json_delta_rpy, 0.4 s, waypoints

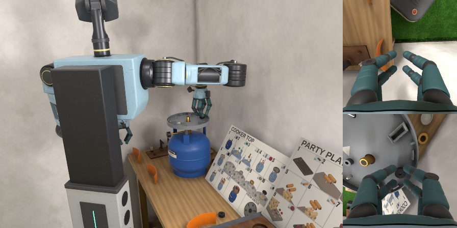R 437 -313 1005, 0 0 -100, 85 -52 0, 13, tips 19 -14 131, 19 15 131, -19 15 131, -19 -15 131. L 383 116 848, 0 0 -100, -57 82 0, 12, tips 18 14 131, 19 -14 131, -19 -14 131, -19 14 131. Base. Camera -959 -549 1466, 91 26 -31, 26 -97 -5

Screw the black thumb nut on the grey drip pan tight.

{"right": {"position": {"x": -0.6, "y": 0.0, "z": -11.0}, "rotation": {"roll": 0.1, "pitch": 0.0, "yaw": 55.5}, "grip": 0.11, "thumb": {"thumb_x": 0.1, "thumb_y": 0.2, "thumb_z": 0.0}, "index": {"index_x": 0.0, "index_y": 0.1, "index_z": -0.1}, "middle": {"middle_x": 0.0, "middle_y": 0.1, "middle_z": 0.0}, "ring": {"ring_x": 0.0, "ring_y": -0.7, "ring_z": -0.1}}, "left": {"position": {"x": -0.1, "y": 0.1, "z": -0.1}, "grip": 0.10, "index": {"index_x": 0.0, "index_y": 0.1, "index_z": 0.0}, "middle": {"middle_x": 0.0, "middle_y": -0.1, "middle_z": 0.0}, "ring": {"ring_x": 0.0, "ring_y": 0.1, "ring_z": 0.0}}}
